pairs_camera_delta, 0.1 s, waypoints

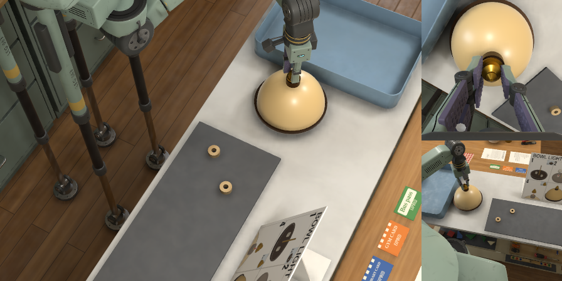R 214 -177 1810, 4 51 86, 17 84 -51, 24. Camera 2452, -4 -52 -86

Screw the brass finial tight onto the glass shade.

rotation rx=+1.2 ry=+17.0 rz=+28.2 grip=-10
